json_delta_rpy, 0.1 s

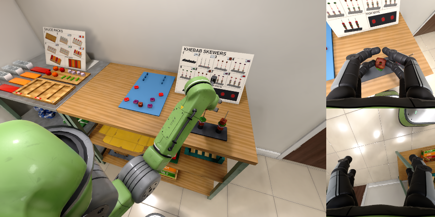R 369 -438 759, 0 0 -100, 0 100 0, 126, tips 18 -74 147, 18 74 147, -18 74 147, -18 -74 147. L 610 77 1048, 70 -8 -71, -11 -99 0, 3, tips 18 11 144, 18 -8 144, -18 -18 146, -18 18 146. Base. Head 29 46. Camera 103 37 1488, 61 33 -72, 48 -88 0

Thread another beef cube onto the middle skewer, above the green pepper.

{"left": {"position": {"x": 0.3, "y": 0.2, "z": -17.9}}}
